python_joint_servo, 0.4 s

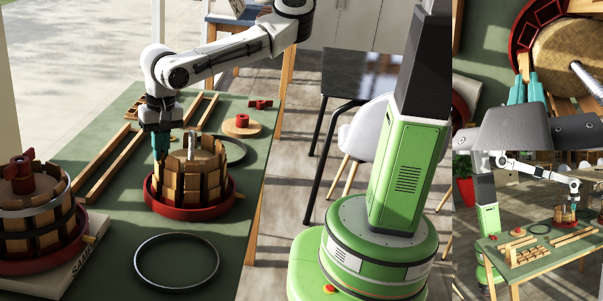R joints -96 69 92 55 -73 -76 94, 594 525 135, 0 0 -100, -82 -57 0, 8. Torso joints 581. Base. Camera 290 1507 692, 13 -88 -47, -98 -18 7
arm.servo_j([-1.681, 1.203, 1.612, 0.960, -1.283, -1.331, 1.645])
arm.gripper.move(0.008)
torso.move(0.581)
base.move(0.000, 0.000, 0.000)

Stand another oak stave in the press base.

arm.servo_j([-1.681, 1.202, 1.611, 0.959, -1.283, -1.331, 1.646])
arm.gripper.move(0.020)
